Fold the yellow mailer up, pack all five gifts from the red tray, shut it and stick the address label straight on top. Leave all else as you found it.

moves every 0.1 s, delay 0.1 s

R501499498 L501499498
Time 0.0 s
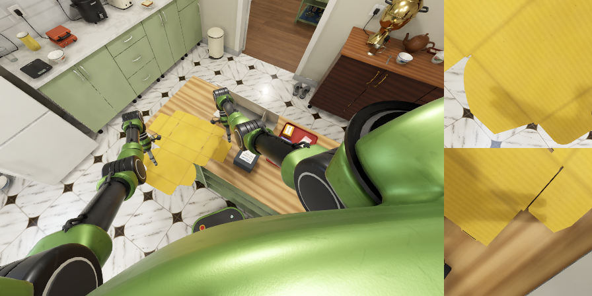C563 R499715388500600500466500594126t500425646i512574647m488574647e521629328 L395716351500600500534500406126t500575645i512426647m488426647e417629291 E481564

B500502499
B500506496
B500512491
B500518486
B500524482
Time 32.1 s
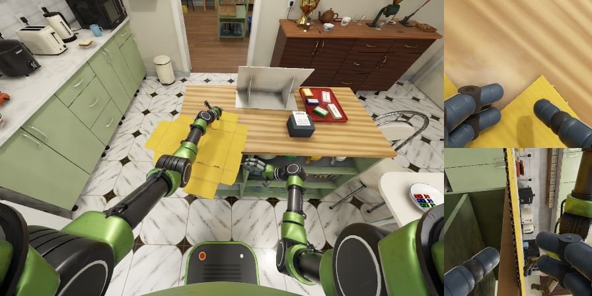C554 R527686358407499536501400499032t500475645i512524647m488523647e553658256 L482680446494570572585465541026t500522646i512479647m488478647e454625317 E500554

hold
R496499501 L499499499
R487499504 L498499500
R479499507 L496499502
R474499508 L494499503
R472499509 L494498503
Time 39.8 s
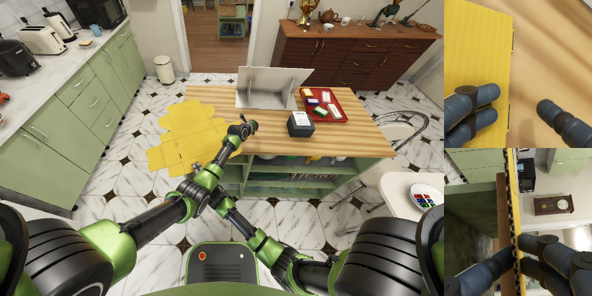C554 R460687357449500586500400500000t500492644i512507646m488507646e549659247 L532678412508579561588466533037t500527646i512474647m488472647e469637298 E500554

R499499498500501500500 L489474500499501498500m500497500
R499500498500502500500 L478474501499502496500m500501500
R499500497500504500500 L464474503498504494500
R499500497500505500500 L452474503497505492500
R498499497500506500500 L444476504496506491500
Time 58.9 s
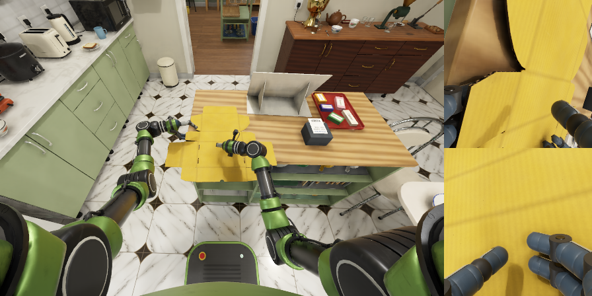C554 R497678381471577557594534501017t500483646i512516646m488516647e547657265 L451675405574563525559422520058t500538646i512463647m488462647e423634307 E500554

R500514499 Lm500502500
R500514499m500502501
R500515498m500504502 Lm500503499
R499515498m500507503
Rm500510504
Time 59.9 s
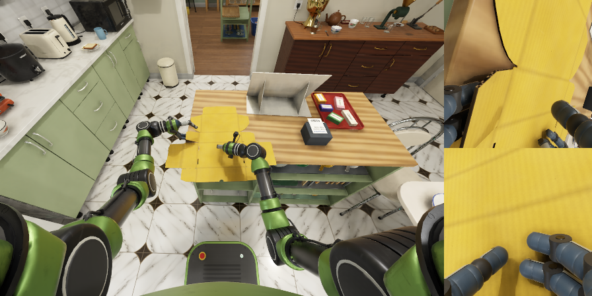C554 R498682382472577558594534501012t500483646i512516646m488508642e546657266 L451675406574563525560422519058t500538646i512463647m488463646e422634308 E500554

Rm500521509 L503489498500502506500
Rm500523509 L507480495501503512500
Rm500524508 L516475496501504519500m500503500
Rm500525508 L525476498500504523500
Rm500526508 L532481500500504524500
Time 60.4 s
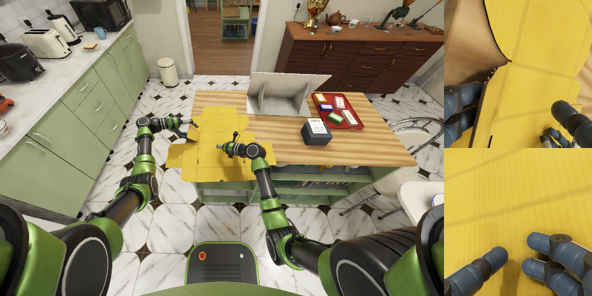C554 R498681382472577558594534501014t500483646i512516646m488510644e546657266 L453671405567570523568429517058t500538646i512463647m488463646e425637306 E500554

Rm500527508 L536486500501505524500
Rm500529508 L537491500502505523500
Rm500530508 L538496499502506522500
Rm500531508 L537502499502506521500m500502500
Rm500531508 L536507499501506520500
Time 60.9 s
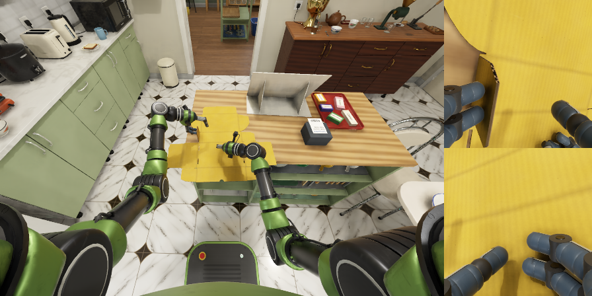C554 R498681382472577558594534501014t500483646i512516646m488510644e546657266 L466666405542588521589455511058t500538646i512463647m488463646e434637306 E500554

Rm500532508 L534514500500506518500
L532518500500505515500
Rm500533507 L528524500500503510500
Rm500534507 L523526501
L515520501
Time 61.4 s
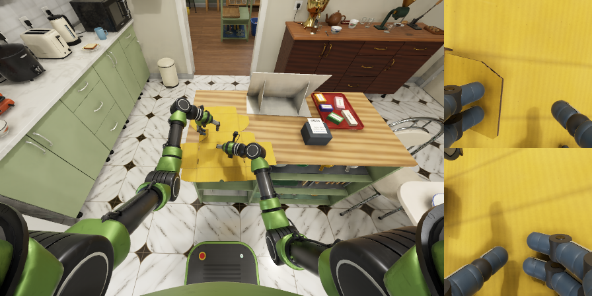C554 R498681382471576558594534502014t500483646i512516646m488511645e546657266 L479672405522596519597477504058t500538646i512463647m488463646e444636309 E500554

Rm500535507
Rm500536507 L503505500500500500500
hold
Rm500537507 Lm500500501
hold
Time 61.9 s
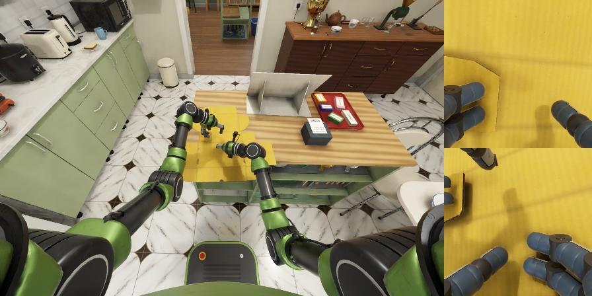C554 R497681382471576558594534502014t500483646i512516646m488511645e546657267 L483677405520596519598479503057t500538646i512463647m488464646e446636308 E500554

Rm500538506
Lm500499500
Rm500539506 L499500501
Rm500539506 L498501502
Rm500539506
Rm500540506 Lm500498500
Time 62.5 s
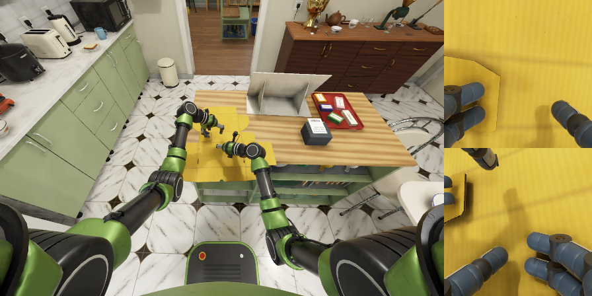C554 R497681382471576558594534502015t500483646i512516646m488512645e546657267 L483677405520596519598479503057t500538646i512463647m488464647e446636309 E500554

hold
hold
L493485500500499499500m500498499
Rm500540506 L485470500500497497500
L476459500500496495500
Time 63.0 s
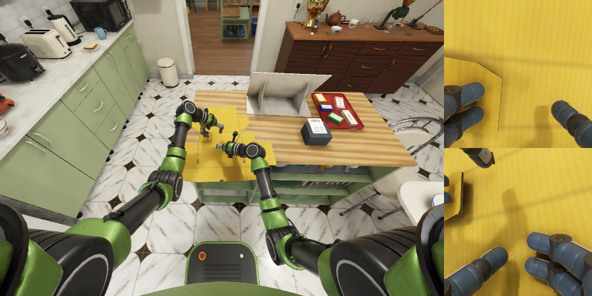C554 R497681382471576558594534502015t500483646i512516646m488513645e546657267 L483676405520596519598479504058t500538646i512463647m488463647e446635309 E500554

Rm500541505 L470457499500495493500
L464458498499494490500m500501501
L460462495499493488500
Rm500541506 L460471488499493485500
L464481478499493484500m500501500
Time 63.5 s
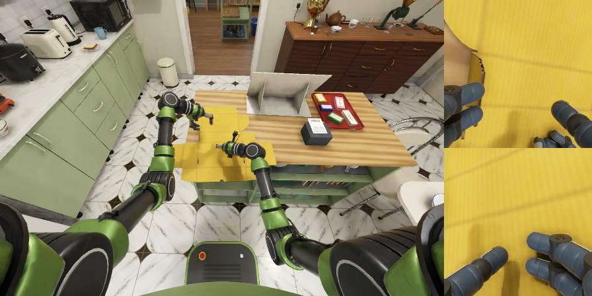C554 R497681382471576558594534502015t500483646i512516646m488513644e546657266 L469658404531593521594467512058t500538646i512463647m488462647e439636308 E500554

L472491462499493481500
L480498447499493480500
Rm500540506 L488503431500494478500
L494505421501494476500
L498506416501495476500
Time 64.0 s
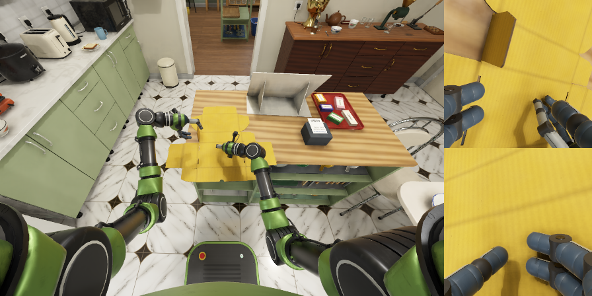C554 R497681382471576558594534502015t500483646i512516646m488514644e547657266 L460655385552582525580443520058t500538646i512463647m488463647e432647292 E500554

L501507415502496476500
L504511415503497476500
Rm500539506 L506517416505497476500
L508524417506498477500
L510530421507498477500
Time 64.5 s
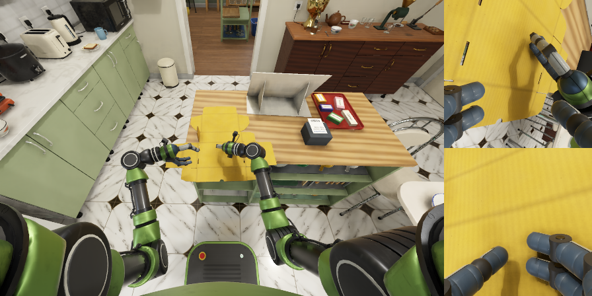C554 R497681382471576558594534502015t500483646i512516646m488514644e547657267 L461659352574559532556420521058t500538646i512463647m488463647e437658255 E500554

L512535434507498480500
L513539449506498482500
L513545468505497486500
L513548485504497489500
Rm500538506 L513540500503497493500
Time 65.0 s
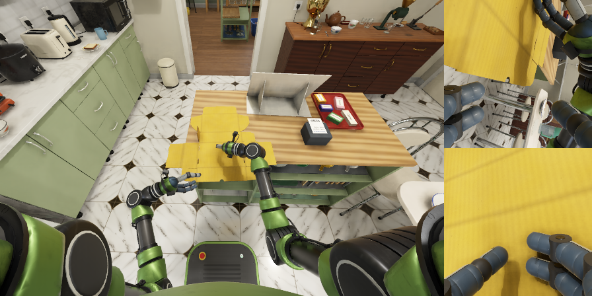C554 R497681383471576558594534502015t500483646i512516646m488514644e546657267 L465673329585536539533407514058t500538646i512463647m488463647e449657229 E500554

L513528512502496496500
L514513525501496498500
L516502533499496500500
L514488529496496506500
L511476521493495513500
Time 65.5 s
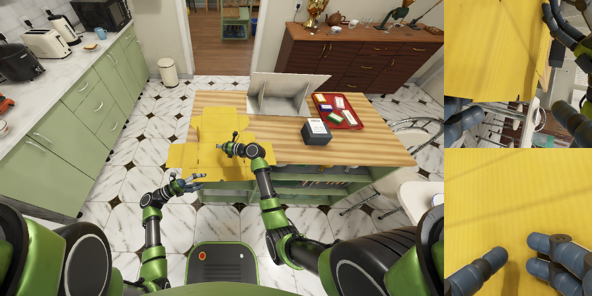C554 R497681382471576558594534502015t500483646i512516646m488514644e547657267 L471681336584531544527405514058t500538646i512463647m488463647e446657231 E500554

L509468515490494518500
L508465514489493520500
Rm500537506 L507466519488492520500i500504500
L506469525488493520500i500508500
Rm500537507 L505473530488495521500i500510499
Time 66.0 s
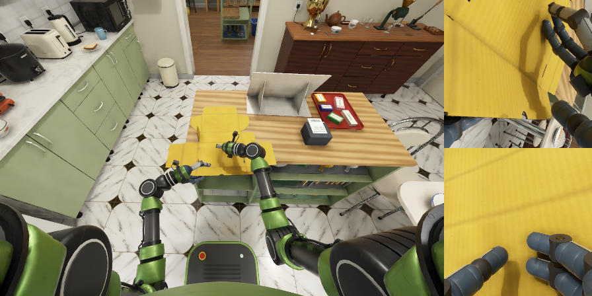C554 R497681382471576558594534502015t500483646i512516646m488513644e546657267 L474670343570556543548417530062t500538646i512455647m488462647e444657229 E500554

L504477534488497521500i500513499
L504485537489499520500i500515499
L504492539491500520500i500516498
L504499539493503519500i500515498
L505504538495505519500i500514498
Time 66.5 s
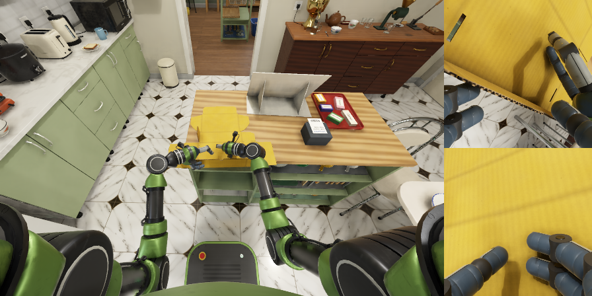C554 R497681382471576558594534502015t500483646i512516646m488514645e547657267 L476664356550579534566439543059t500538646i512460647m488462647e440659246 E500554

L505511536497508519500
L505516532498510518500
Rm500536506 L503515523499508513500
Li500504500
Rm500535506 Li500503501
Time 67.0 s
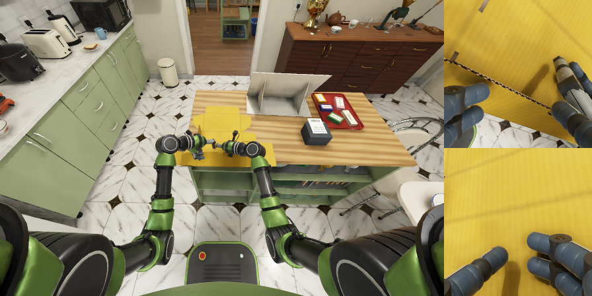C554 R497681383471577557594534502016t500483646i512516646m488515645e546656268 L477667367534590527582458539056t500538646i512467645m488462647e440657265 E500554

L501505504501502501500i500503501
Li500502501
Li500501501
L500502502t500496500i500506501m500504500
L499492499t500488500i500511501m500512500
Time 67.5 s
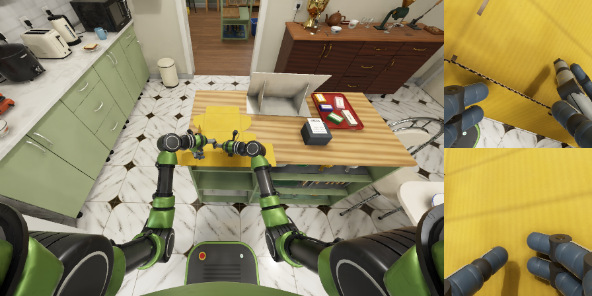C554 R497681383471577556594534503016t500483646i512516646m488515645e546656269 L477668368532591527583459538056t500538646i512466646m488462647e441657267 E500554

L497480499500503501500t500488500m500512500
Rm500534506 L492466513499509508500t500492500i500502500m500508500
L486460530498516516500t500495499i500503499m500504499
R500517495499500500500 L478464548499520522500t500491497i500507498m500511497
L472478558498522525500t500485495i500513497m500516496
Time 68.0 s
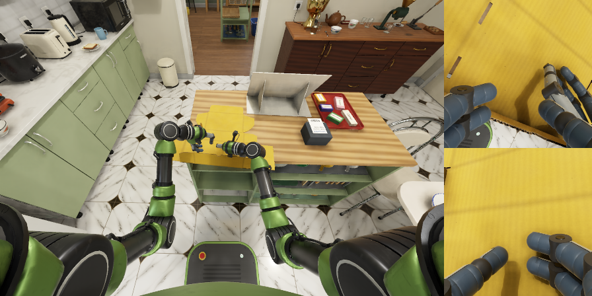C554 R497681383471576558594534502016t500483646i512516646m488514646e546657267 L474657373526594523590468530036t500526645i512474646m488471647e441654276 E500554

L466491564498521525500t500486495i500512497m500512497
R500516496m500535506 L463496565499520524500t500503502i500498501m500499501
L471497548499514517500t500509504i500493502m500495502
L483498526
L493499510500503504500i500496501
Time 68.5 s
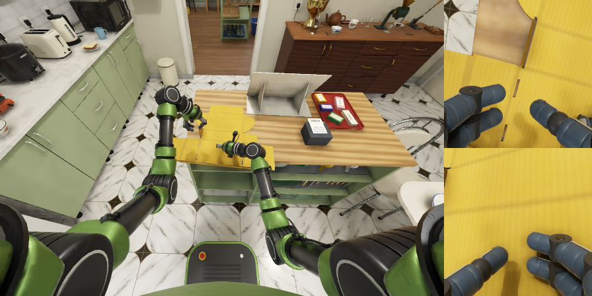C554 R497681382471576558594534502016t500483646i512516646m488514645e546657266 L461654395502598517600497505025t500521645i512479646m488479646e441638306 E500554

hold
L500500501t500501500
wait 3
Rm500536506
hold
L501500500
hold
hold
L504511510500505500500
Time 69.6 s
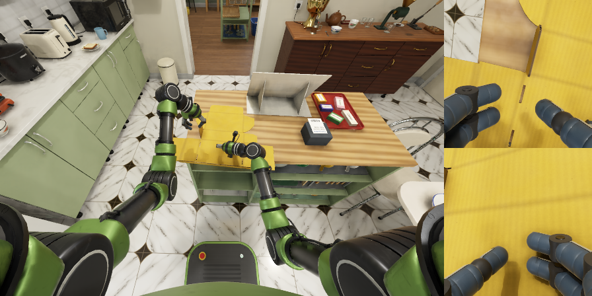C554 R497681382471576558594534502016t500483646i512516646m488514645e546657266 L460654397500598518600500504029t500524646i512477646m488477646e441636308 E500554

L508522520500510500500
L510529524500512501500
L509530523500511501500
L506528517
L503526511500504500500
